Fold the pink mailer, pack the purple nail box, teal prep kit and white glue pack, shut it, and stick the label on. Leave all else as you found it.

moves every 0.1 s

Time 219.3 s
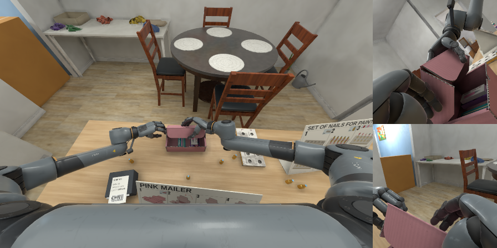C555 R500644340434574489465483592065t516505624i527586625m506588625r484588620e607584273 L462653342552582524426558466020t517471624i525435625m506435624r486435621e382581261 E500554

R502513496505501499500t501508500 L494500500e498495502
Ri500497500r500498501
Rm500497500
R501505501t500507500i500498500m500496500
Rr500499500 L500500501499501501500
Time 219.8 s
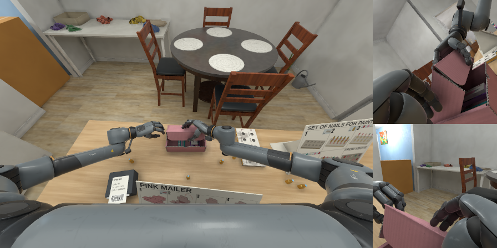C555 R501646339434575494466477591061t517507624i527583625m506588625r484589621e607588268 L461653342552582524426558466020t517471624i525435625m506435624r486435621e382579261 E500554

R501506500499500500500 L494495501497503507500
R501508499500500500500t500504500i500499500 L488490501496506512500
R500512498502500500500t500503500i500501500m500497500 L485488500495508515500
R500515496505500500500t499502500 L485488500494508515500
R501517495507500499500m500498500 L484488501494507515500
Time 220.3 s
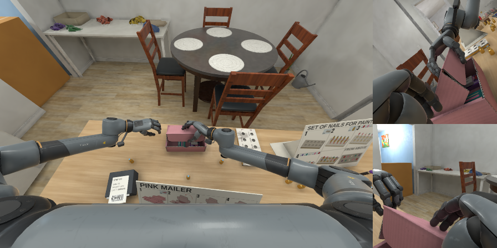C555 R501648338433575498466472590062t517506624i527583625m506588625r484590621e605594263 L454649342536592513412538471020t517471624i525435625m506435624r486435621e379565269 E500554

R501517494508501499500i500501500 L485489501494507514500
R501514495t499504500m500497500 L490494500496505509500
R501511496500500500500t500506500i500499500 L496498501
R501508497497500500500t500508500i500498500m500496500r500498501
R501508496495500500500m500495500
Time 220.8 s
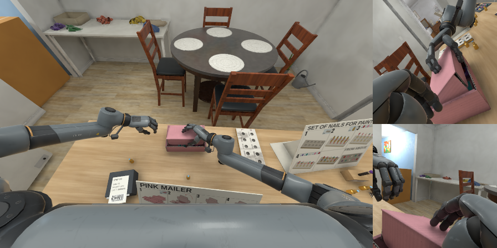C555 R501652336434575505466464587062t517507624i527583625m506588625r483592620e601602253 L450646341524597506406524476020t517471624i525435625m506435624r486435621e380556273 E500554

R501507497495500499500r500498501
Rt500505500r500499500
Rt500503500i500501500m500496500r500499500
hold
Rt500502500i500502500
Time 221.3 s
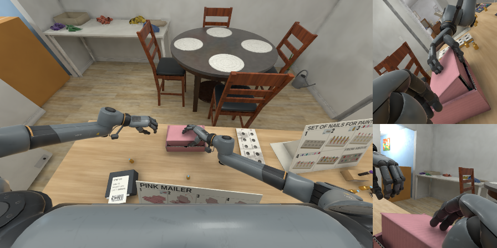C555 R501652335434575503466466588062t517507624i527583625m506589625r483595621e602600254 L450646341524597506406524476020t517471624i525435625m506435624r486435621e380556273 E500554

hold
Rt500505500i500500499
Rt500508500i500498500m500495499r500498501
R500504500496500500500
R500502500492500500500t500502501i500504501m500499500r500500501
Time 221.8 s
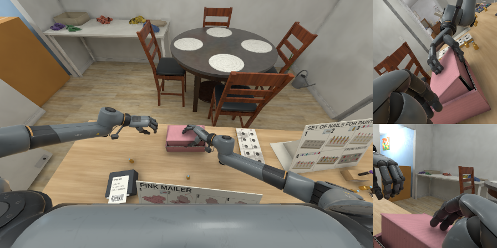C555 R501652335434575502466468589062t517507624i527582625m506589625r483596621e602600255 L450646341524597506406525476020t517471624i525435625m506435624r486435621e380556273 E500554

R500501499488499500500t500492500i501512500m500507500r500502500
R501501497486499500500t500488500i501514500m500510500r500503500
R501502496487500500500t499489500i501512500m500509500
R501504496489500500500
R502507496491499500500
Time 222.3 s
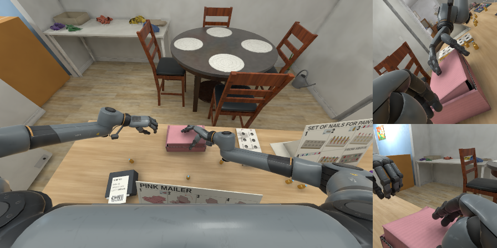C555 R501652333434574488466485593089t517494624i528600625m506599625r482604620e607590265 L450646341524597506406524476020t517471624i525435625m506435624r486435621e380556273 E500554

R502509497r500496502
R501510497497500500500r501494502
R500511498r501493502
R500510499r501492502
R500511499r501492501
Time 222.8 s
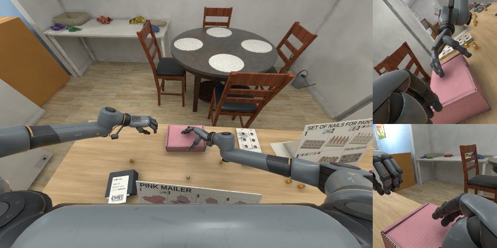C555 R501654332433573487466486593089t516494624i528600625m506599625r482603621e606590266 L450646341524597506406524476020t517471624i525435625m506435624r486435621e380556274 E500554

R500512499
Rr501491501
Rr501491502
Rr501490502
hold
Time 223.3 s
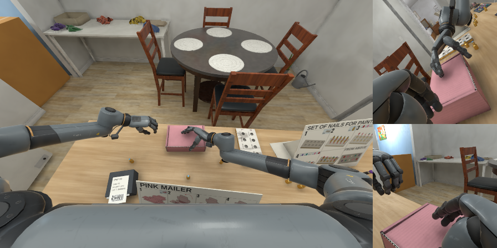C555 R501655333433573488466484593089t516494624i528600625m506599625r482602620e606592265 L450646341524597506406525476020t517471624i525435625m506435624r486435621e380556274 E500554

R503507499t500504500i500498500m500497500 L504501495500501499500
R507495502t500510500i499492500m500491500r501487501 L514504478501505494500
R511482505t500511500i499490500m500489500r501485501 L523506463502508490500
R511472506t500510500i499491499m500488500r501489500 L527506455502510488500
R510473508500498499500t500511500i499491500m500488500r501489500 L527505454502510488500
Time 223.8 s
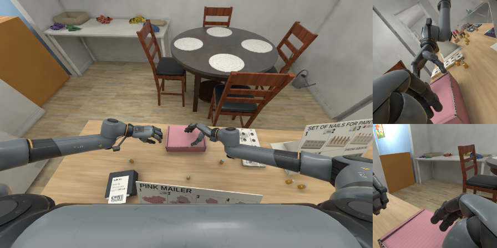C555 R506646334434573485466488593064t517506624i527588625m506586625r484586621e610583268 L460648325538592504409538488020t517471624i525435625m506435624r486435621e378560267 E500554

R512485514506495497500t500511500i499490500m500488500r501488500 L528507454502510487500
R515497520512492496500t500510500i499489500m500488500r501488500 L524511461501508489500
R516503523514491496500t500509500i499489500m500488500r501488500 L513523479500505494500
R516504522514490495500t500509500i499488500m500489500r501489500 L505533496500502498500
R517504522515490495500t500510500i499494500m500494500r500495500e495509500 L501538502
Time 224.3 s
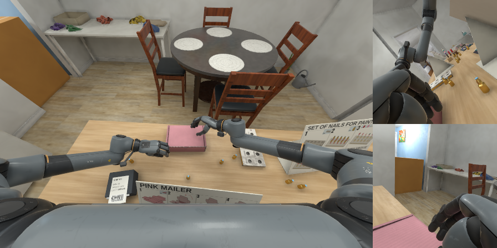C555 R514645345442581493450471582030t517522624i526570625m506567625r486568621e611580271 L469659312550586501414550497020t517471624i525435625m506435624r486435621e380572264 E500554

R516503521515491495500t500504500i499493500m500496500r500496500 L499533503
R516503520514491495500t500505500 L499519501
R516502521515490495500t500503499i500496499m500498499
R517503521515491496500i500499499m500500499
R517504522515491496500t500501500
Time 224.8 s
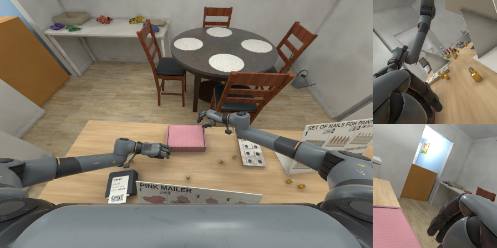C555 R523647357449586507434456561020t517528623i525565624m506564624r486565621e608584272 L469666312550587501413550497020t517471624i525435625m506435624r486435621e383578265 E500554

R516503521514491495500m500501500
R516503521514491495500
R516503521515491495500
R514507518513492496500
R509520510507495497500
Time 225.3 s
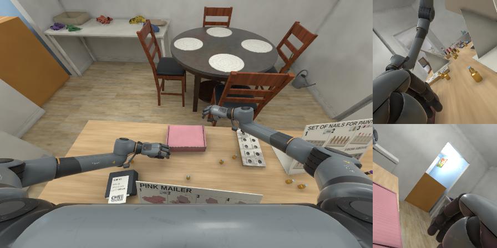C555 R532650368454586521422450537021t517528624i525565624m506565624r486565621e602588276 L469666312550587501413550497020t517471624i525435625m506435624r486435621e383578265 E500554

R503533502
R500538498
R499534495 L500500502
R499519491 L500501508
R500507488 L500502511
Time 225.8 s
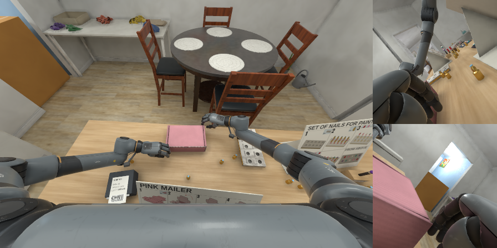C555 R532665365455587521421450537021t517528624i525565624m506565624r486565621e594595276 L469666315550587501413550497020t517471624i525435625m506435624r486435621e384578266 E500554

hold
L501500502
hold
hold
hold
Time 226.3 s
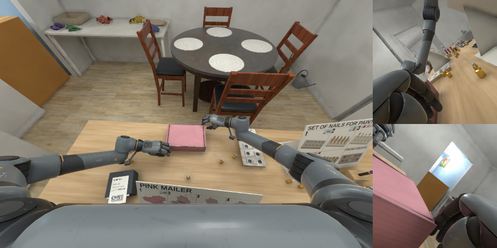C555 R532666364455587521421450537021t517528624i525565624m506565624r486565621e595596275 L469667316550587501413550497020t517471624i525435625m506435624r486435621e384579267 E500554

hold
R500499498 L500499499
R500498497 L499499499
hold
hold
hold
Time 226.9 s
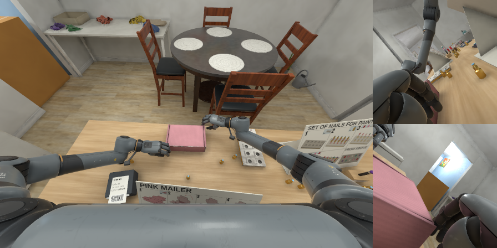C555 R532665363455587521421450537021t517528624i525565624m506565624r486565621e596595274 L468666315550587501413550497020t517471624i525435625m506435624r486435621e384578267 E500554

R502500496 L499500502500499500500
R504500493500498500500 L497500505
R506500489501497500500i500499501 L494500507500499500500
R508500486501497500500 L492500509500498500500
R509500482500496500500i500499500 L491500513500497500500
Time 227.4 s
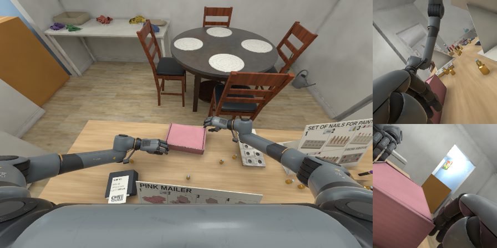C555 R535665358454587520420450533021t517528624i525565625m506565624r486565621e599595271 L466666319550587503414550495020t517471624i525435625m506435624r486435621e384578267 E500554

R509500479500494500500 L491500515500497500500
R508500477500494500500 L492499517500497500500
R507500476499494500500i500501500 L494499517500497500500
R506500475499494500500 L496500518500497500500
R504500475500495501500 L497500518500497500500
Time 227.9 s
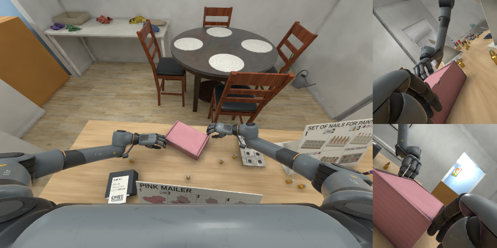C555 R538665345452587514417450525021t517528624i525565625m506565624r486565621e605592266 L462666329550586505414550490020t517471624i525435625m506435624r486435621e386579269 E500554

R501500475500495501500 L498500519501497500500
R499500476500494500500 L500500518501497500500
R498500477500494500500 L502500519500497500500
R496501477500494500500 L503500521500497500500
R495500478500494500500 L506500521500497500500e509502513
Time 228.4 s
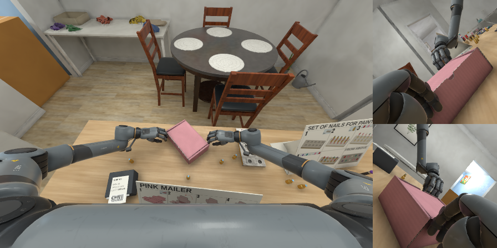C555 R537665332451587510415450516021t517528624i525565625m506565624r486565621e610590260 L463666339550586508415551486020t517471624i525435625m506435624r486435621e390582274 E500554

R493500480499494500500 L507500520500497501500
R491500480499495500500 L509499520500497501500
R492500482500495500500 L508500518500497500500
R500498491 L500498509
R508493500 L491494499
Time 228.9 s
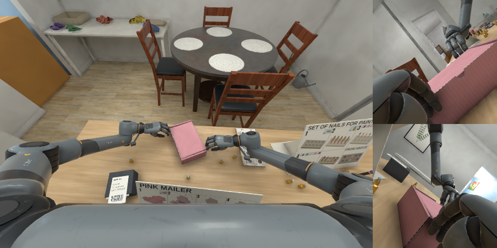C555 R535664324451587505414450509021t517528624i525565625m506565624r486565621e611588257 L465665347549587510415550482020t517471624i525435625m506435624r486435621e394582279 E500554

R509481503 L489481496
R506468502 L494469496
R504462502 L496462498
R504462502 L497461498
R504463501 L497462498
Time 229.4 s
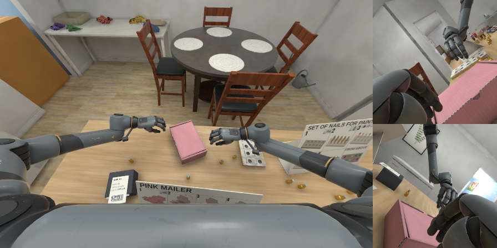C555 R538647325451587506414451509021t517528624i525565625m506565624r486565621e618579256 L462648346549587511415550482020t517471624i525435625m506435624r486435621e385572275 E500554

R503465501 L497466498
R502478500 L498478499
R500492500 L499492500
hold
hold
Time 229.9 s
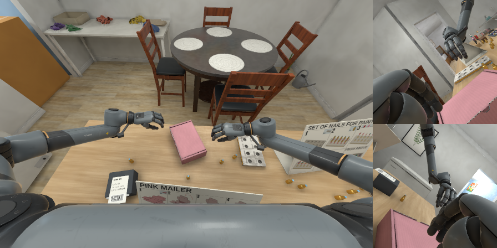C555 R539639325451587505414450509021t517528624i525565625m506565624r486565621e621573255 L461640346549587510415550482020t517471624i525435625m506435624r486435621e382565274 E500554

hold
hold
B499500504
B495500515
B489500531
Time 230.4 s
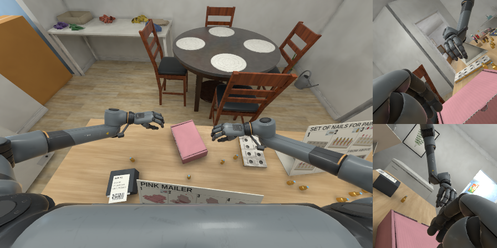C555 R539639325450587505414450509021t517528624i525565625m506565624r486565621e621573253 L461640346549587510415550482020t517471624i525435625m506435624r486435621e383566275 E500554

R499499499500499500500 L498500498 B483499546
B479499558
R498499498 B476499567
R499500499 L499499498 B475498570
B474498572
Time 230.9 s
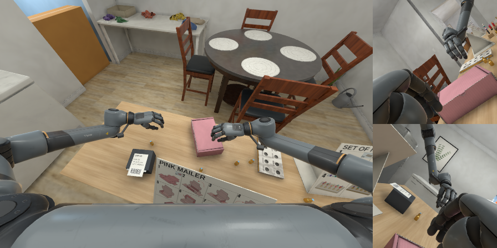C555 R539639326450587505414450509021t517528624i525565625m506565624r486565621e622573253 L461640346549587510415550482020t517471624i525435625m506435624r486435621e384566278 E500554

B476498567
B478499559
B481499550
B486499538
L502500501 B491500524
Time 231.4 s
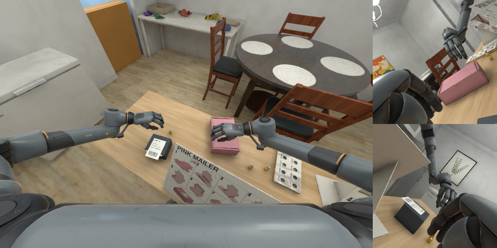C555 R539639326451587505414450509021t517528624i525565625m506565624r486565621e621573256 L461640346549586511416550482020t517471624i525435625m506435624r486435621e383566276 E500554

hold
R502501501 L503501503
L502501502
hold
hold
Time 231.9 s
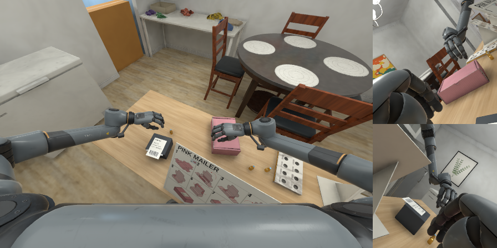C555 R539639325450587505414450509021t517528624i525565625m506565624r486565621e620573255 L461640346549587510415550482020t517471624i525435625m506435624r486435621e382566273 E500554

L499499499
hold
hold
hold
Lt500503500i500496501m500501499
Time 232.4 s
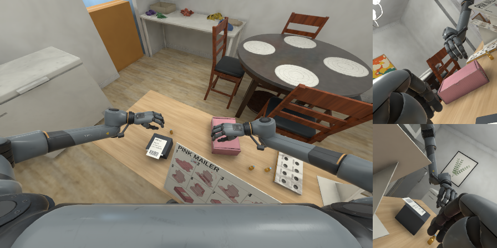C555 R539639325450587505414450509021t517528624i525565625m506565624r486565621e620573255 L461640346549587510415550482020t517471624i525435625m506435624r486435621e382566273 E500554

Lt499513502i501485503m500511492r500506497
Lt500527501i503472502m500521474r501519482
Lt501532499i503470499m500517464r502526461
Lt501529496i503476496m500508467r501516458
Lm500500479r500504468
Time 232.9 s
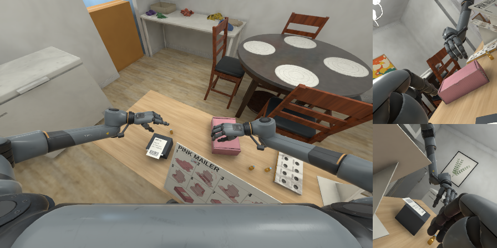C555 R539639325450587505414450509021t517528624i525565625m506565624r486565621e620573255 L461640346549586510415550482065t517508623i529398625m506456583r487461577e382566274 E500554

Lt500508498m500501489r500500487
Lm500501494r500500494
Rt500502500i500499500r500499500 Li500501501r500500497
R513500502499503498500t500506500i499494500m500496501r500495500 L499500495499496498500t500494502i499510501m500500499
R533500504498507494500r500495500 L496500486498489495500t500489502i499516501
